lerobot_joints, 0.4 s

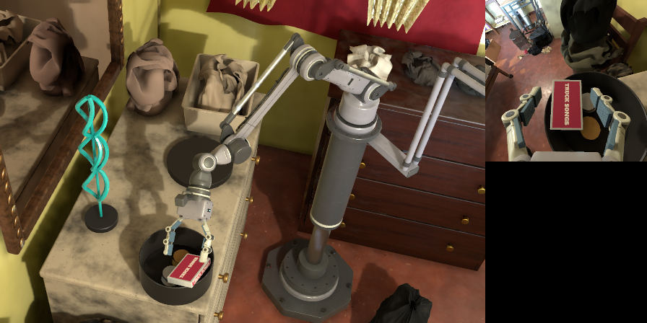R joints 0 55 136 43 55 -39, 693 135 130, 57 56 -59, 51 -81 -28, 87. Camera 1225 914 1466, -46 -52 -72, -81 58 9
{"j1.pos": -0.2, "j2.pos": 55.3, "j3.pos": 135.8, "j4.pos": 43.4, "j5.pos": 54.9, "j6.pos": -38.5, "grip.pos": 82}

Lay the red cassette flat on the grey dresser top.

{"j1.pos": -1.5, "j2.pos": 60.2, "j3.pos": 137.8, "j4.pos": 42.3, "j5.pos": 54.4, "j6.pos": -37.0, "grip.pos": 82}
